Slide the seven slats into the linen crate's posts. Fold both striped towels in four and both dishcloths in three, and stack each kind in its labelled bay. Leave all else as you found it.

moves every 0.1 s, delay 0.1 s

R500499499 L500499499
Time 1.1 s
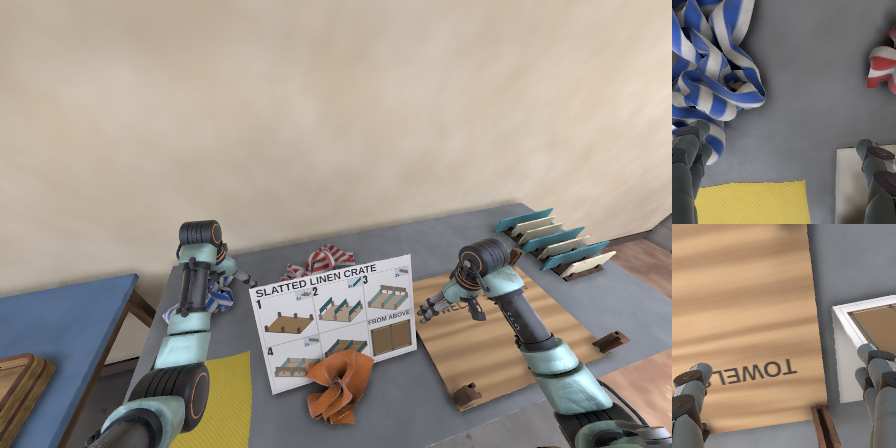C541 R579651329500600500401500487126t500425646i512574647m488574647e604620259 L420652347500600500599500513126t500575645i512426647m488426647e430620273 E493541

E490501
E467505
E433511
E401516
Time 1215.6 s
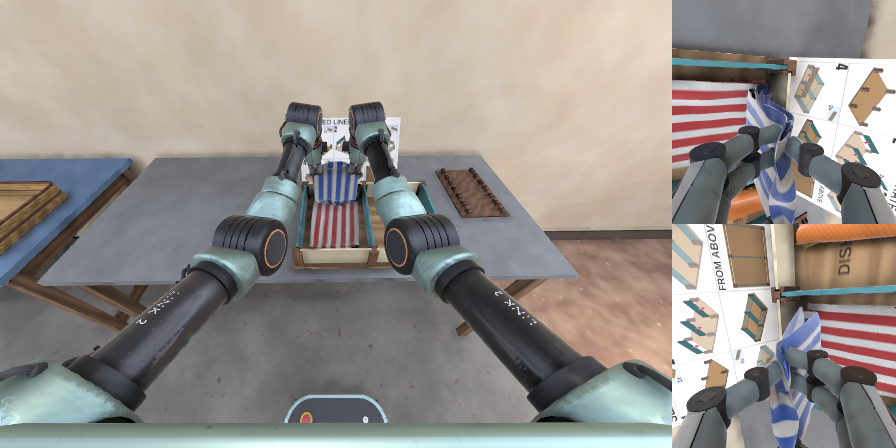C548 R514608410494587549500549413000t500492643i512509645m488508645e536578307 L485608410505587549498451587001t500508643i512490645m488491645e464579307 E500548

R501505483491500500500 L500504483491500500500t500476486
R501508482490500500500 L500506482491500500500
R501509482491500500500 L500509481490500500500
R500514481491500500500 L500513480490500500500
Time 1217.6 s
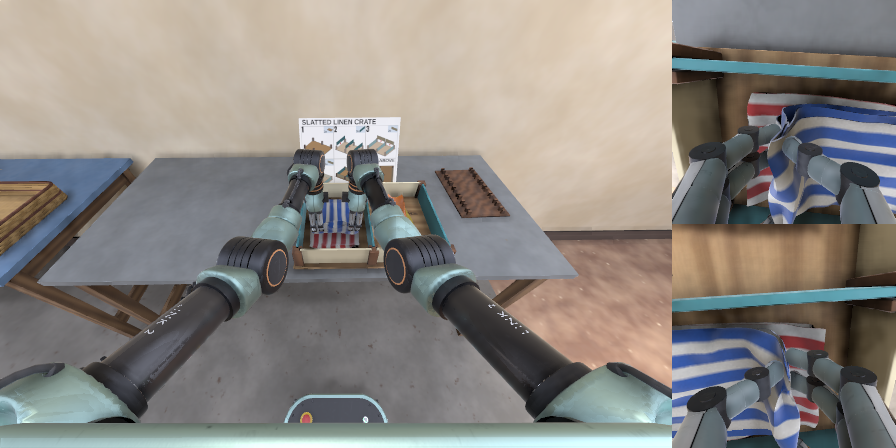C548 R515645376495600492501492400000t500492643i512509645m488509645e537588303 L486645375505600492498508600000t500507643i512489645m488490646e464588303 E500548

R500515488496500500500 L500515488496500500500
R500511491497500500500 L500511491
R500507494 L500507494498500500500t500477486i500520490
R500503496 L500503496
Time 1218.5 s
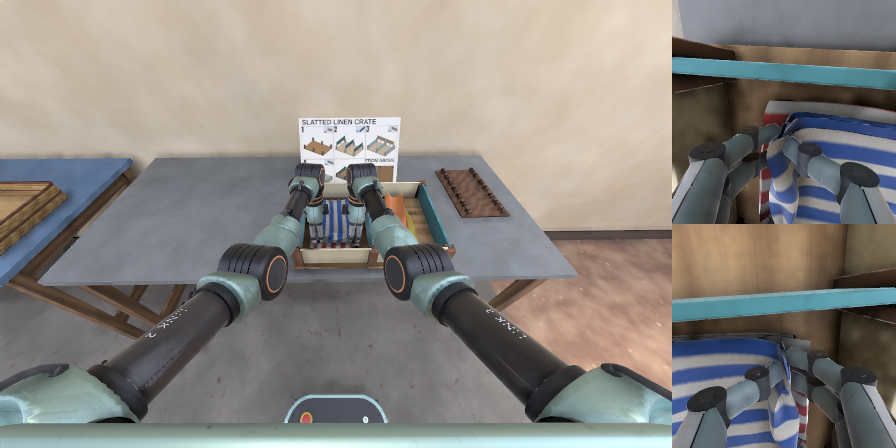C548 R515653370495599485501486401000t500492643i512509645m488509646e537591302 L486653370506599485498515599000t500507643i512489645m488490646e463591301 E500548

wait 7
R501499499499501499500t500522487i500481491 Lt500478487
R501499498t500514493i500488495m500488494 Lt500486492i500513494m500513493
R501499497t500499500i500501499m500501499 L499499497t500502500i500500499m500500499
R500500495499500500500t500489503i500509501m500510501 L500499496499500501500t500512503i500493501m500492501
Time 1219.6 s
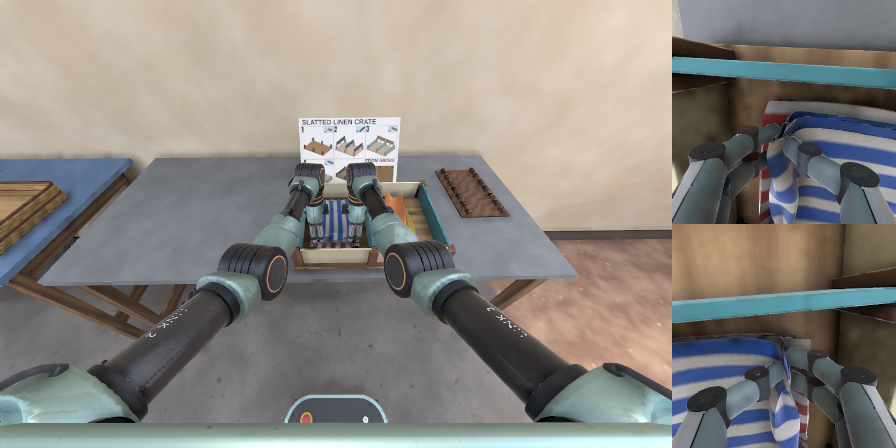C548 R515652370495599485500485401000t500492643i512509645m488509646e537590302 L486653370506599485498515599001t500507643i512489645m488490646e463591301 E500548

R500499495498500500500t500487503i500510501m500510501 L500499495t500514503i500491501m500491501
R500498496498500500500t500488502m500509501 L500498495498500500500t500513502m500491501
R500497496498500500500t500495501i500504501m500504501 L500498495t500505500i500496500m500496500
R500497495498500500500t500499500i500501500m500501500 L500497496498500500500t500501500i500499500m500499500
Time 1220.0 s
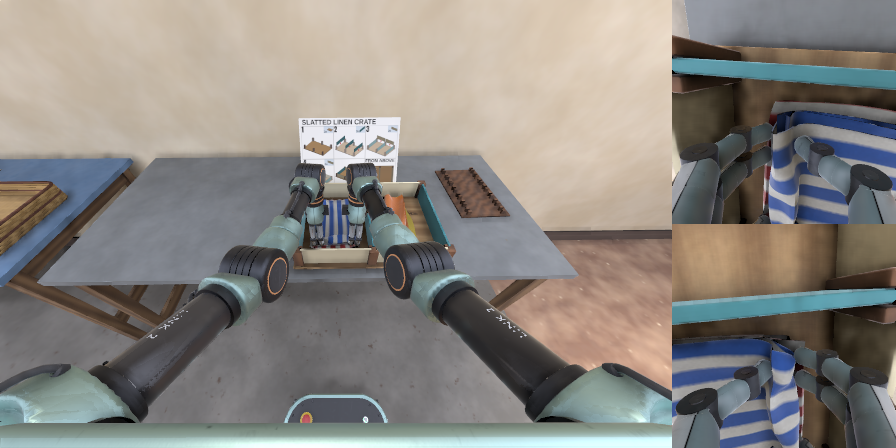C548 R515652369495598483500482402021t500480646i512518646m488518646e537590302 L486652368505598483498517598021t500520646i512482646m488482647e464592301 E500548

R500496495497500500500t500501500 L500497495497500500500t500498500
R500495494497500500500 L500495495497500500500
R500493495497500500500 L500493494497500500500
R500493494497500500500 L500492494497500500500
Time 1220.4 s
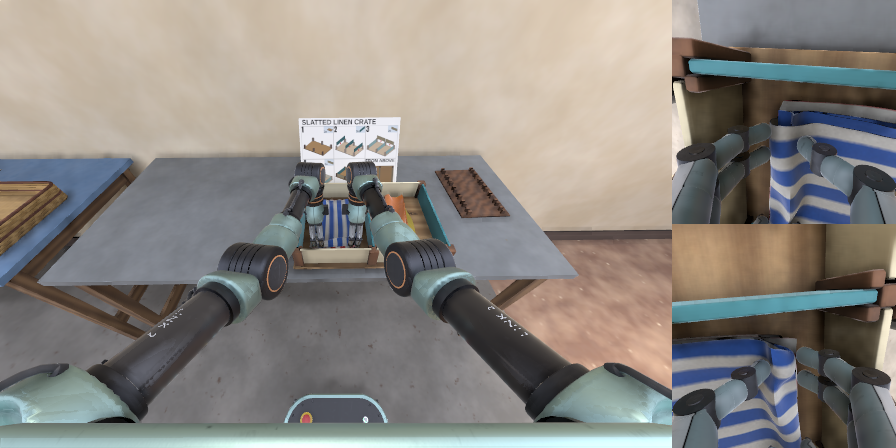C548 R515651367495598479500479402023t500479646i512519646m488519647e537590302 L486651367505598479498521598023t500520645i512481646m488481647e464591302 E500548

R500492495497500500500 L500492495497500500500
R500491495498500500500 L500491496498500500500
R500489497498500500500 L500490496498500500500
R500488497498500500500 L500488497498500500500
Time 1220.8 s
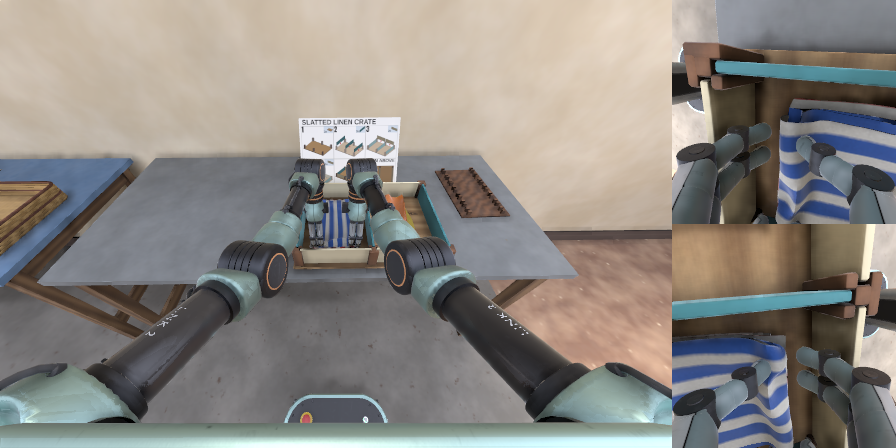C548 R515648365495597475500475403023t500479646i512519646m488519647e537589303 L486648365505597476498525597022t500520645i512481646m488481647e464590302 E500548

R500483499 L500483499
R500480501 L500479501
R500475504502500500500 L500475504501500500500
R500472507503500500500 L500473507503500500500
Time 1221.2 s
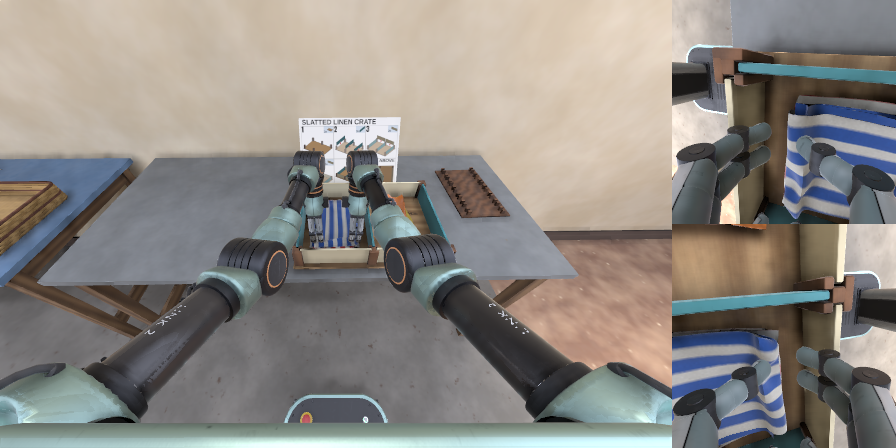C548 R515642365495596473500473404023t500479646i512519646m488519646e537587304 L486641365505596474498526596022t500520645i512481646m488481647e464588303 E500548

R500471512506500500500 L500471512506500500500
R500470519509500500500 L499470519510500500500
R500470528514500500500 L499469528515500500500
R500472532517500500500 L500472532517500500500
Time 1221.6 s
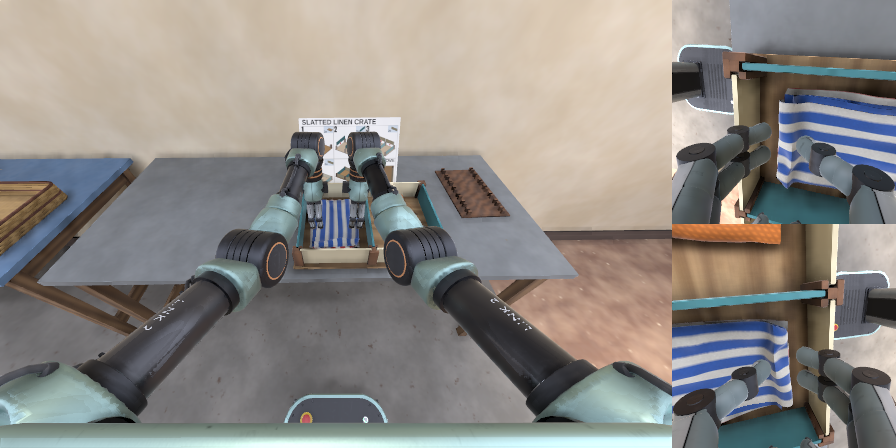C548 R515630371495598482500482402023t500479646i512519646m488519646e537583305 L486630371505598482498518598022t500520645i512481646m488481647e464584305 E500548

R500482522512500500500 L500482521512500500500
R500493508505500500500 L500493508
hold
hold
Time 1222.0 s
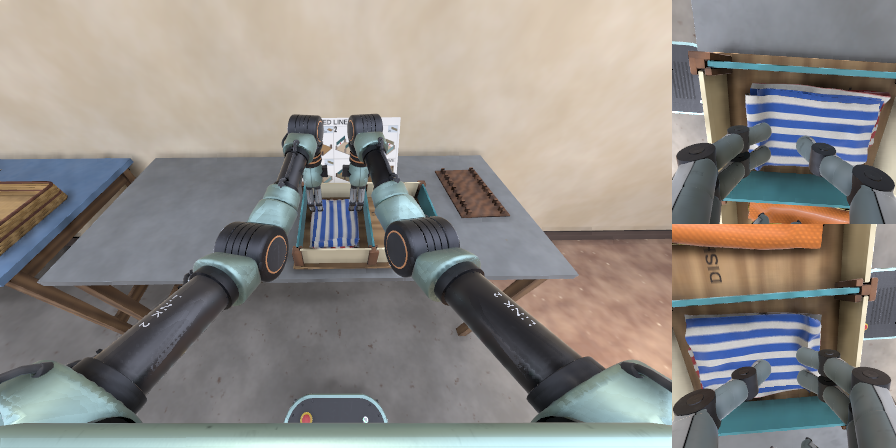C548 R515622381495600497500497400023t500479646i512519646m488519646e536579307 L486622380505600498498502600022t500520645i512481646m488481647e465581306 E500548

hold
hold
L500500498
R500500498
hold
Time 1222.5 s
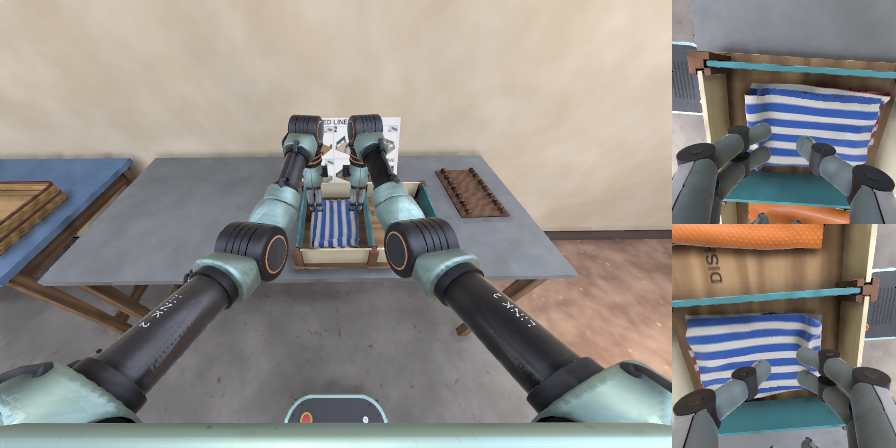C548 R515622381495600498500498400023t500479646i512519646m488519646e536580307 L486622380505600498498502600022t500520645i512481646m488481647e465581306 E500548

hold
hold
R500497499 L500497498
R500490499e500491500 L500490498e500490501
R500481499e500482500 L500482499e500481501
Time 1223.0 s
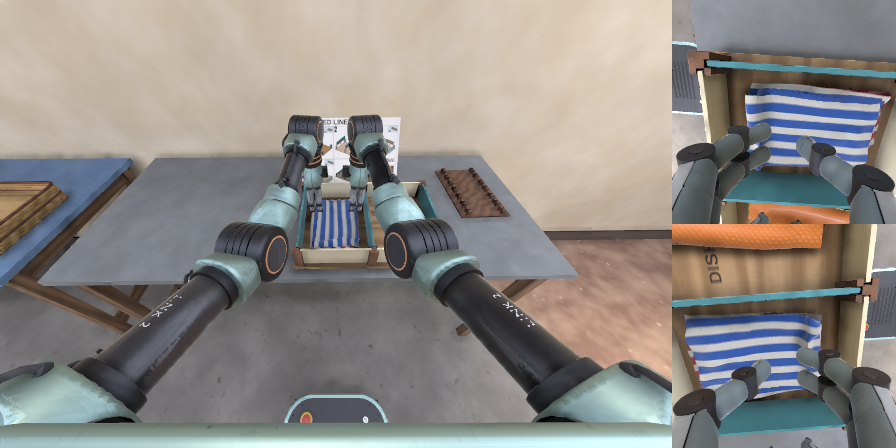C548 R515622381495600498500498400023t500479646i512519646m488519646e536580306 L486622380505600498498502600022t500520645i512481646m488481647e465582306 E500548

R500476498e500477500 L500476499e500476501
R500478498e500478500 L500477498e500477501
R500482499e501480500 L500482498e499480500
R500490499e501488500 L500490499e499487500
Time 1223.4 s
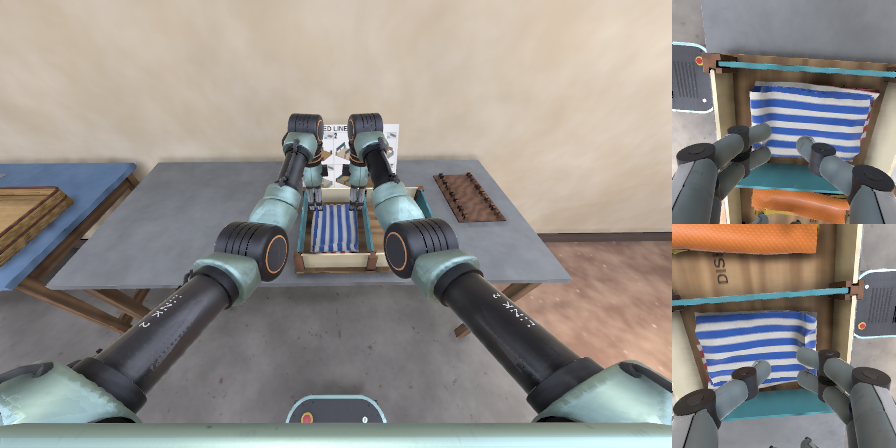C548 R515622381495600498500498400023t500479646i512519646m488519646e536580307 L486621380505600499498502600022t500520645i512481646m488481647e465581306 E500548

hold
hold
hold
hold
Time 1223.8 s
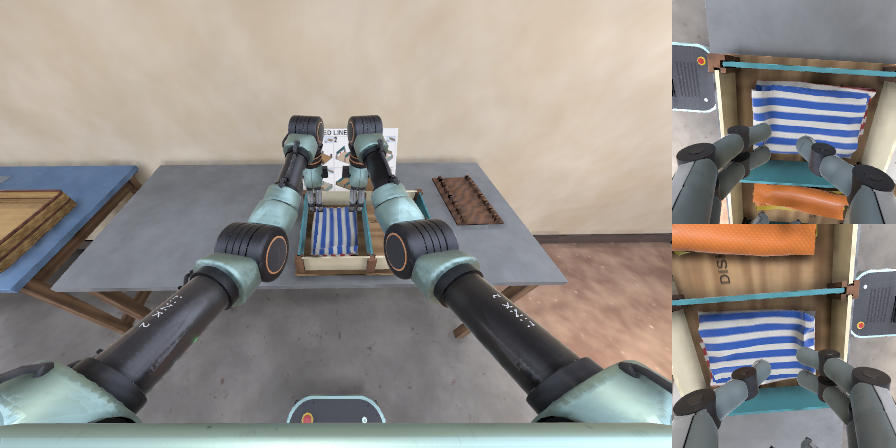C548 R515623381495600498500498400023t500479646i512519646m488519646e536580306 L486622380505600498498502600022t500520645i512481646m488481647e465582305 E500548

hold
Lt500505502i500496502m500496502
Lt500520505i500481504m500481504
Lt500535505i500466504m500462504
Lt500546499i500455499m500456499
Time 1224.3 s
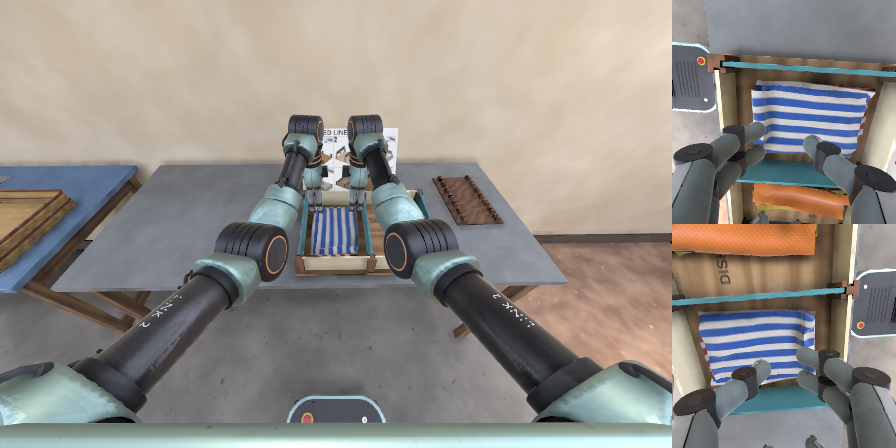C548 R515622381495600498500498400023t500479646i512519646m488519646e536580306 L486622380505600498498502600045t500532649i512470650m488470650e465582306 E500548

Lt500535496m500466496
Lt500522494i500477495m500479495
Lt500510496
Lt500505498
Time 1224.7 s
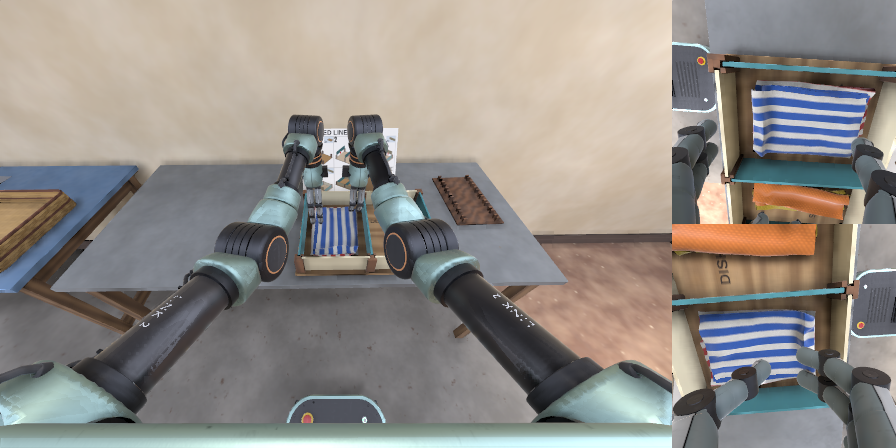C548 R515622381495600498500498400023t500479646i512519646m488519646e536580306 L486622380505600498498502600126t500573646i512429647m488429648e465582306 E500548

Lt500501500
Rt500496502i500504502m500504502
Rt500481505i500519505m500519505
Rt500465504i500536504m500536504
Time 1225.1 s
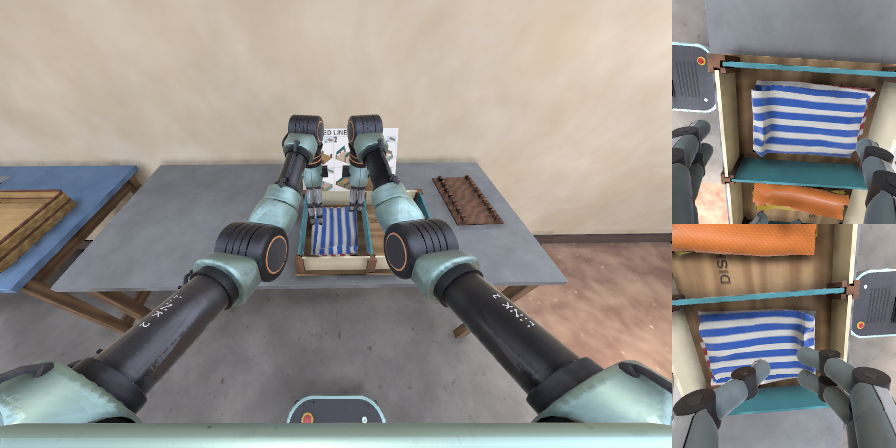C548 R515622381495600498500498400027t500477647i512521648m488522648e536580306 L486622380505600498498502600126t500575646i512426646m488426647e465582306 E500548

Rt500454498i500542499m500542499
Rt500465495i500537495m500537495
hold
Rt500490497
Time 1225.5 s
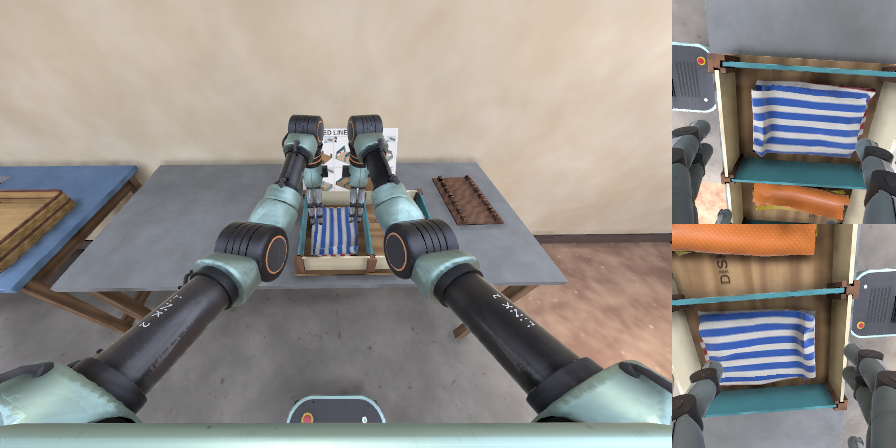C548 R515622381495600498500498400119t500431647i512567648m488567649e536580306 L486622380505600498498502600126t500575646i512426646m488426647e465582306 E500548

hold
hold
R501500499500502501500t500503500i500498500m500498500 L499501498499498499500t500498500i500503500m500502500
R502501498499505502500t500513500i500489500m500489500 L499502498498495498500t500489500i500511500m500511500
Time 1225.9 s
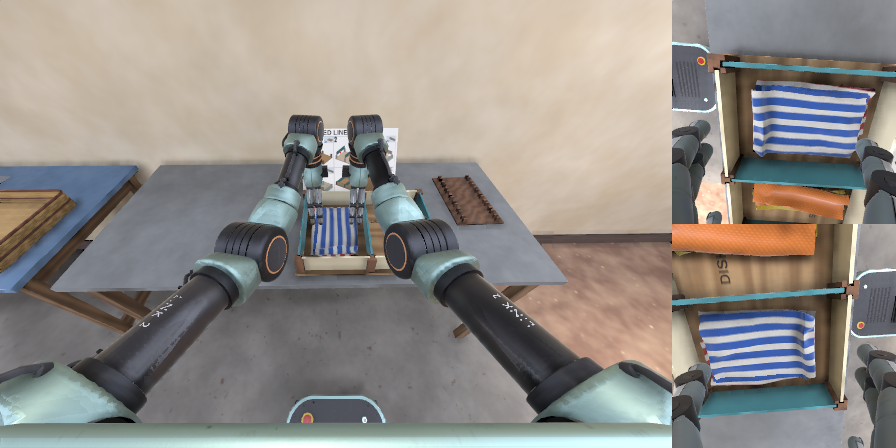C548 R515622381495600498499498400126t500424645i512573647m488573647e536580306 L486622380505600498498502600126t500575646i512426646m488426647e465582306 E500548

R503503497497508503500t500513500i500488500m500488500 L498503497497492497500t500489500i500512500m500512500
R502505496496511504500t500511500i500489500m500489500 L498504497497490496500t500490499i500511500m500511499
R503506496495514505500t500507500i500489500m500489500 L498506496496486495500t500493499i500511500m500510499
R504506495495517506500t500505500i500489500m500489500 L498506495495484494500t500494500i500512500m500511500
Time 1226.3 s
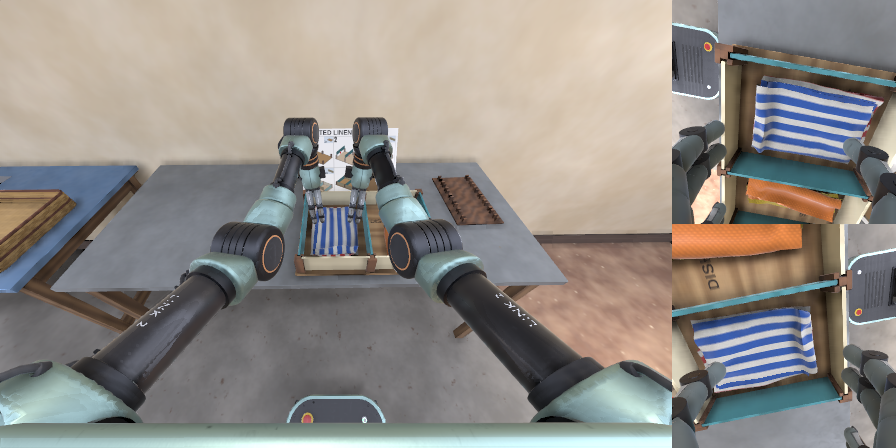C548 R515624380490599494486493401104t500439646i512560647m488560647e538581307 L485624379511599495485507599105t500562646i512440647m488440647e463582306 E500548

R505506495495518506500t500505500i500489500m500489500 L497506495494483494500t500494500i500512500m500512500
R504506495494518506500t500506500i500489500m500489500 L496506495493483494500t500493500i500512500m500512500
R504505496493517506500t500507500i500489500m500489500 L497506495493483494500t500492500i500512500m500512500
R504505495492517506500t500508500i500489500m500489500 L496506495493483494500t500492500i500512500m500512500
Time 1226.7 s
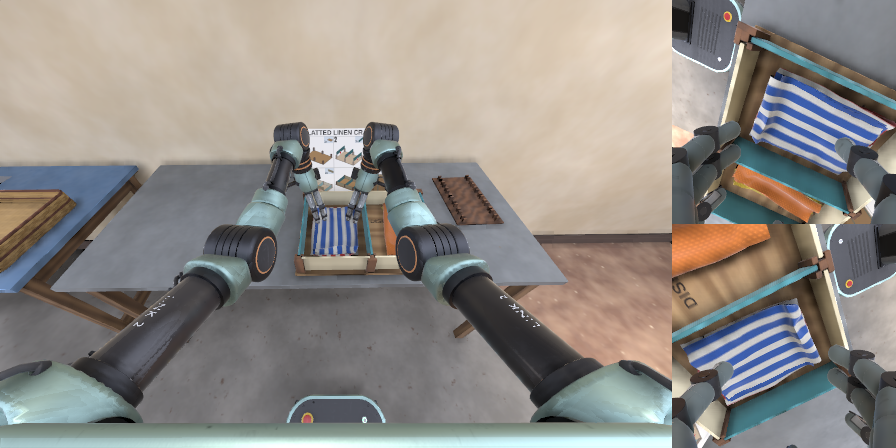C548 R517627378479597490462482409083t500446646i512546647m488546647e542584307 L484627378521597490462518591083t500554646i512455647m488454646e459584306 E500548

R505505495492517506500t500509500i500488500m500489500 L496505495492483495500t500491500i500512500m500512500
R504505495492517506500t500509500i500494500m500494500 L495504496492483495500t500491500i500505500m500505500
R504504495492517505500t500509500i500495500m500495500 L496503496492483495500t500491500i500505500m500505500
R504504495491517505500t500509500i500496500m500496500 L495504495491483495500t500491500
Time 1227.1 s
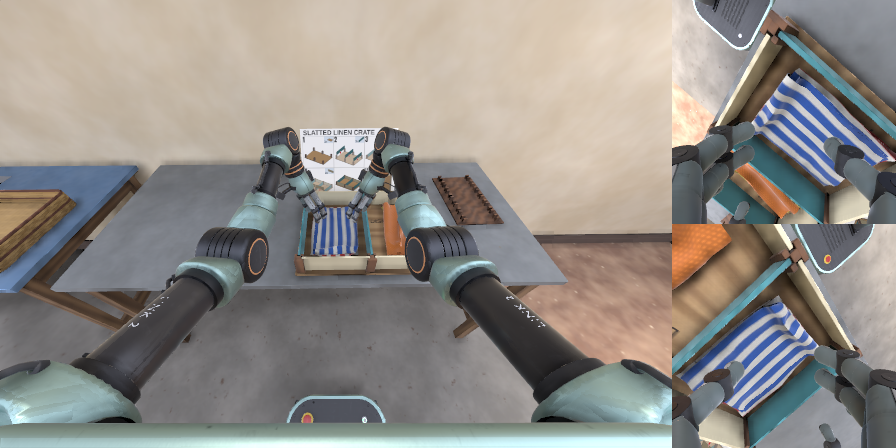C548 R518629377468593485443468424062t500456646i512535647m488535647e547585307 L483629376532594485443531576061t500544646i512466647m488465647e455586306 E500548

R505502496491516505500t500500499i500498500m500498500 L495503495491484495500t500500499i500502500m500501500
R506503496490517505500t500508498i500491498m500491498 L495503495491484495500t500492499i500508499m500508499
R505502496491516505500t500504500i500499500m500498500 L496502496491484495500t500496500i500501500m500501500
R505501495490516504500t500505500 L495501496490484495500t500495500
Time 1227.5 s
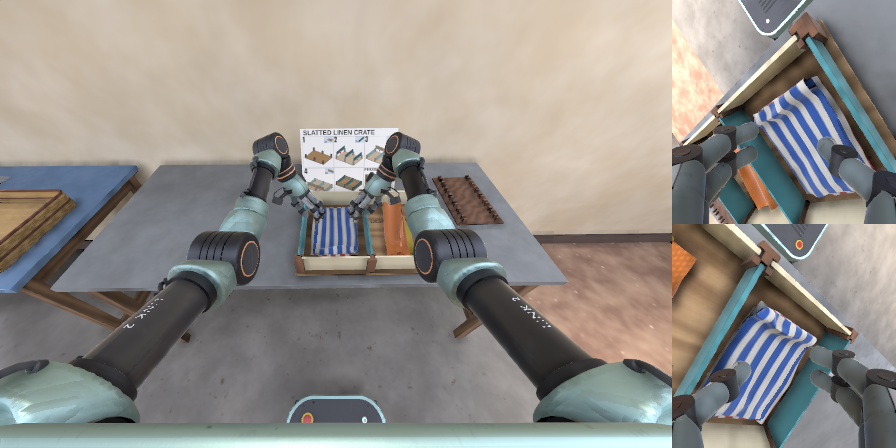C548 R520631375457589482430455445049t500463645i512529646m488530646e551587307 L481631374542589482429544555049t500537645i512471646m488470646e450588306 E500548

R505500495490516504500t500504500i500499500m500499500 L494500496489484496500t500496500i500501500m500502500
R505500496489516504500t500502500i500501500m500501500 L494500495489484496500t500498500i500498500m500499500
R506500496489516505500 L494500496489485496500
R506498496489515505500m500502500 L495499496489485496500i500498500
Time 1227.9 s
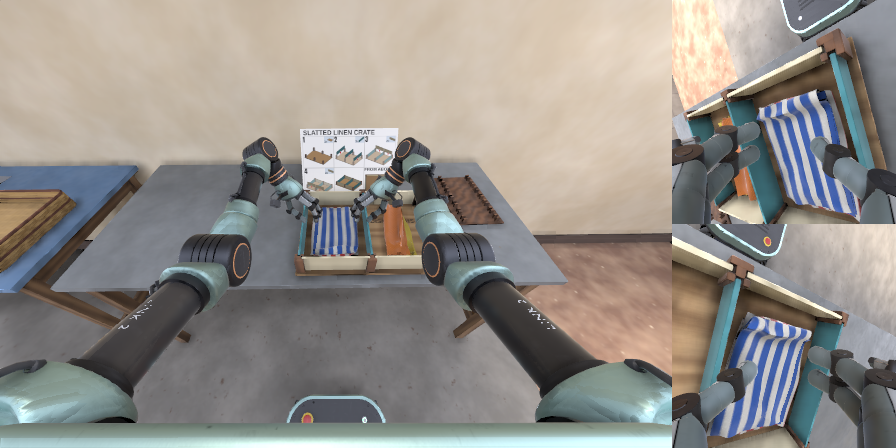C548 R522631374448583480423444471045t500467645i512530646m488530647e555589306 L479631373552583480422556530046t500533645i512470647m488470646e446589306 E500548

R507499496488515504500 L494499496488485495500
R506499496488515504500 L493499496488485495500
R507499496487515504500 L493498497488485496500
R507498496487514504500 L493498496487486496500
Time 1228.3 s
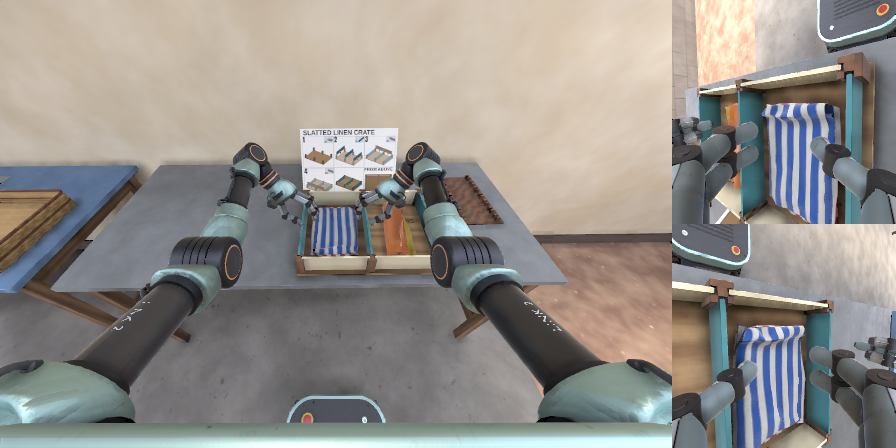C548 R525631373438576479423436499047t500467645i512531647m488531647e560590306 L477631372562576478423563502047t500533645i512469647m488469646e441590305 E500548

R508496496487514504500 L493497496487486496500
R507497496488513504500 L493497497488487496500
R504498497492508503500 L495497497492492498500
hold
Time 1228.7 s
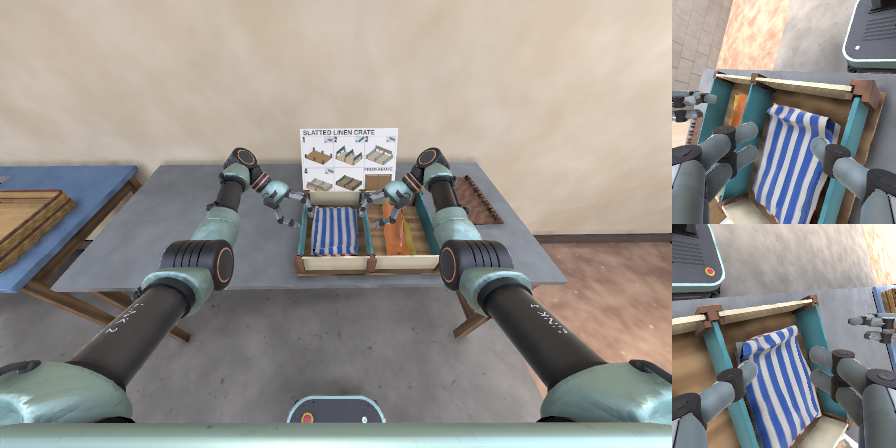C548 R527630372430568478429435525047t500467645i512531647m488531647e564592305 L474630371570568478428565475047t500533645i512469647m488469646e437592305 E500548

R500499499
hold
R501499499500501500500 L500499499500499499500
R504498498495506501500 L497498498495494498500
R507496497489510503500 L493497497489489497500
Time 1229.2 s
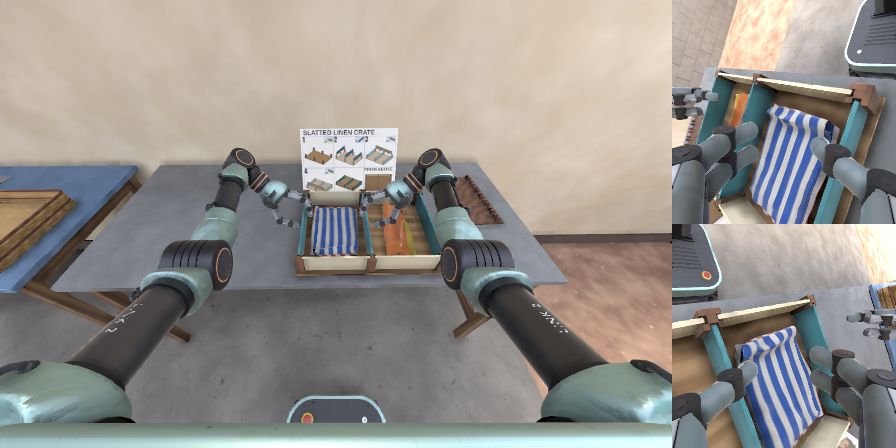C548 R528629372429567478430434527047t500467645i512531647m488531647e565592305 L474629371570568478429565474047t500533645i512469647m488469646e436592304 E500548

R508495496486512504500 L491496497486488496500
R509495497486513505500 L491495497485488496500
R509495497485513505500 L491494497485487496500
R510494497485513504500 L491494497486487496500
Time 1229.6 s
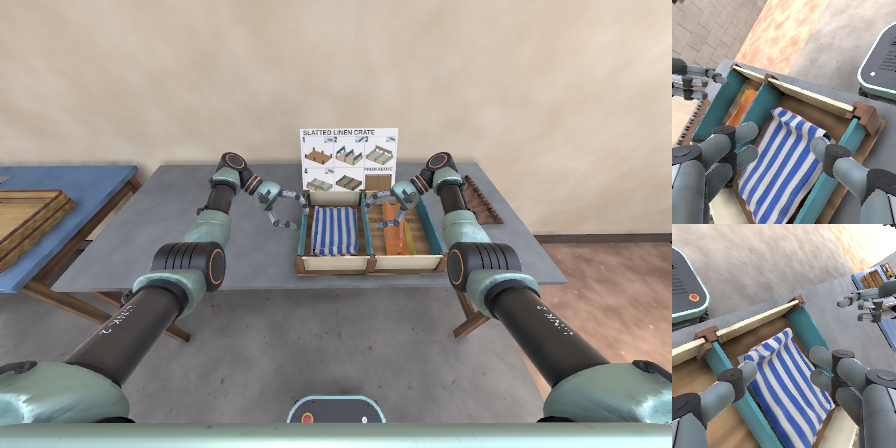C548 R530628371424561479437437546047t500467645i512531647m488531647e569593304 L471628371576561478437562454047t500533645i512469647m488469646e432593304 E500548

R510493497485512504500 L490493497485488496500
R511493497485511505500 L489493497484489495500
R511493497484510505500 L489493497484489495500
R511493497484510505500 L489493497485489495500
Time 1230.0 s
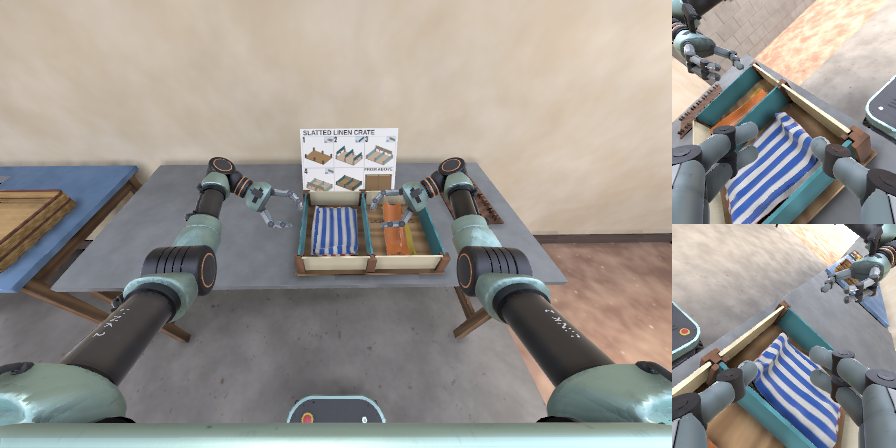C548 R535625370415550481454448572047t500467645i512531647m488531647e573594302 L467625370584550480453551428047t500533645i512469647m488469646e428594302 E500548

R512492497484511505500 L488492497484490495500
R512492496484511505500 L487491497484490495500
R513491497484509505500 L488491498484491495500
R513491497484509505500 L487492498483491495500
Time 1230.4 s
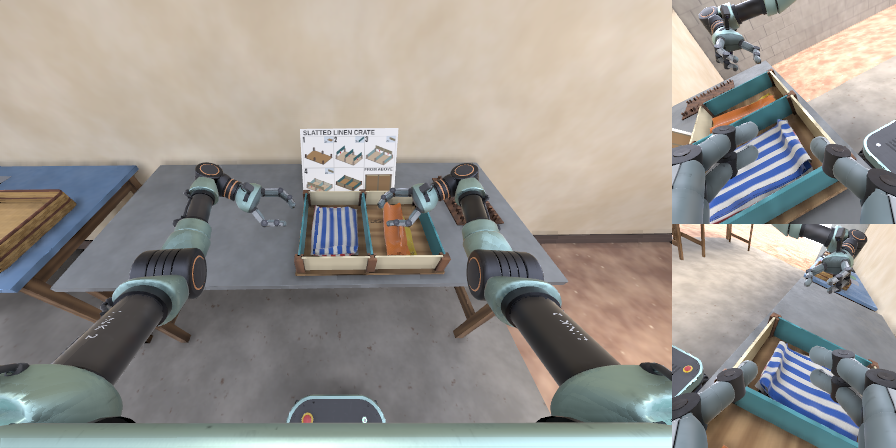C548 R540622370410540484469465588047t500467645i512531647m488531647e578595300 L462622369590540483468535412047t500533645i512469647m488469646e423595301 E500548

R514491497483509505500 L486491498483491495500
R514492497483509506500 L486491496483491495500
R514490497483508506500 L486490496483492494500
R514490497483507506500 L485490497483492494500
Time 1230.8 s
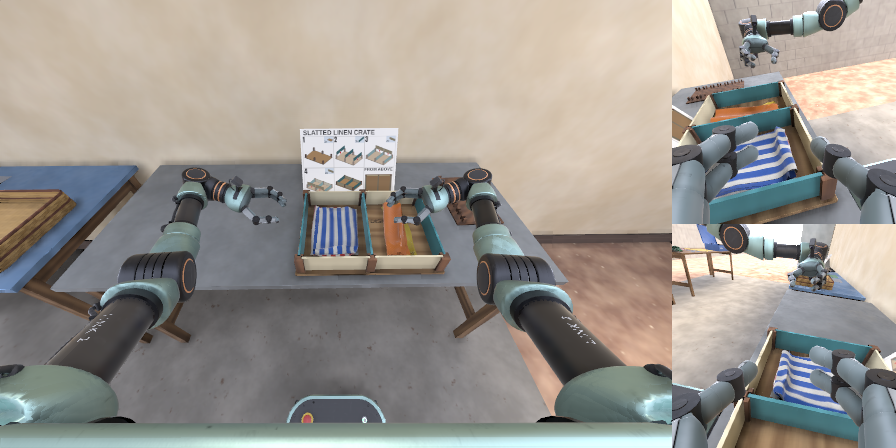C548 R545618369405529488483486598047t500467645i512531647m488531647e583596299 L456618369595530487482513402047t500533645i512469647m488469646e419595299 E500548

R515489497483506506500 L485489498483493494500
R516489496483507507500 L484489497483493494500
R517489496483507507500 L484489497483494494500
R517489496483506507500 L483489496483494494500
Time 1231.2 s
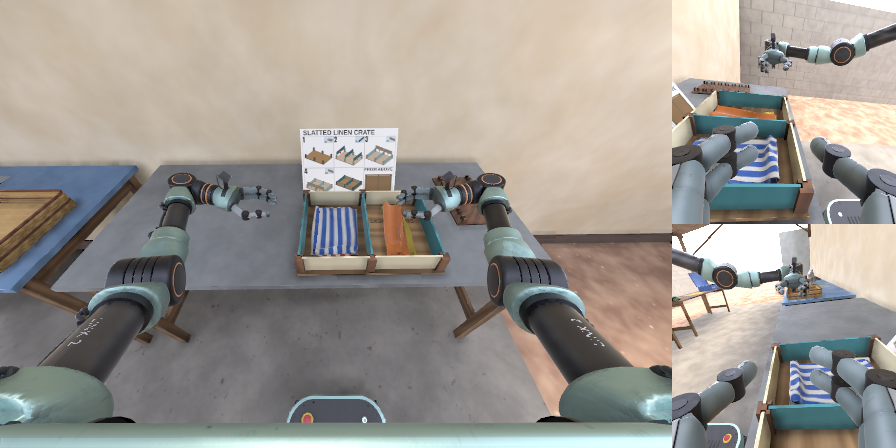C548 R552614368402518492494510599047t500467645i512531647m488531647e587596297 L450614368598518491493489401047t500533645i512469647m488469646e415596297 E500548

R517487496483505507500 L483487496483495493500
R517488496483504507500 L482488496483495493500
R516489496484504506500 L484489497484496493500
R514491497487503505500 L486491497487497494500
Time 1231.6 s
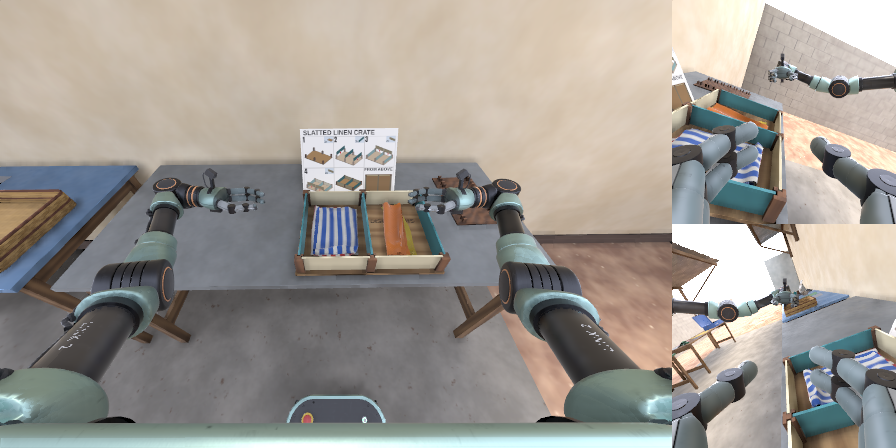C548 R559609367400507497499535594047t500467645i512531647m488531647e591596295 L442609367600507496499465406047t500533645i512469647m488469646e410596295 E500548

R511493497490502504500 L490493497490497496500
R507494498494502503500 L494495497494498498500
R503497498497501502500 L496497498497499498500
hold
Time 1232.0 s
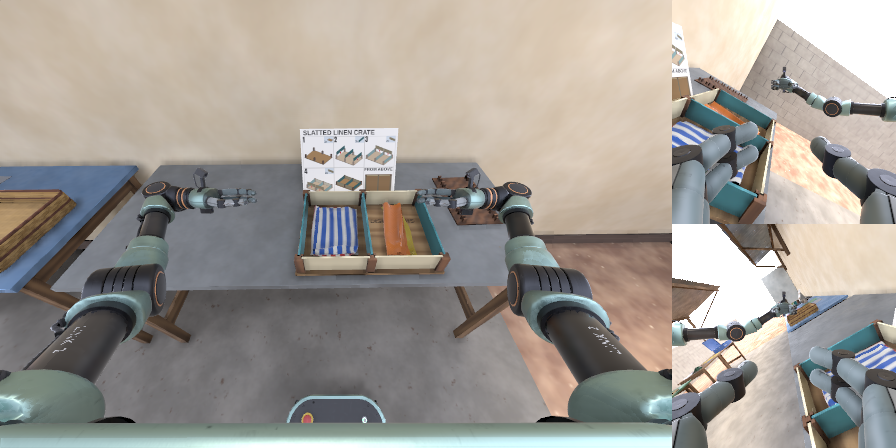C548 R564606367400500500500549587047t500467645i512531647m488531647e594597293 L438606367600501500500451413047t500533645i512469647m488469646e407597293 E500548

hold
hold
hold
hold
B501500500
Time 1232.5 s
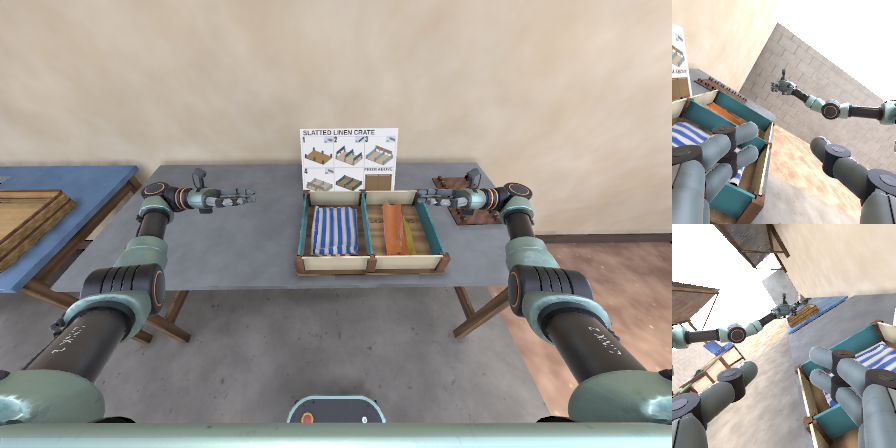C548 R564605367400500500500550587047t500467645i512531647m488531647e594596293 L437605367600500500500450413047t500533645i512469647m488469646e407596293 E500548

B506499500
B514498500
B523496501
B531495501
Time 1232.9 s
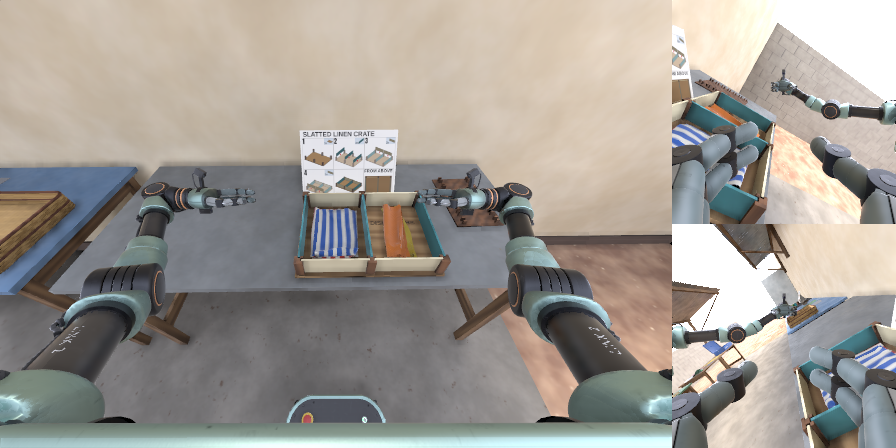C548 R564605367400500500500549587047t500467645i512531647m488531647e594597293 L437605367600500500500450413047t500533645i512469647m488469646e407596293 E500548

B536494501
B543493501
B547492502
B552491502
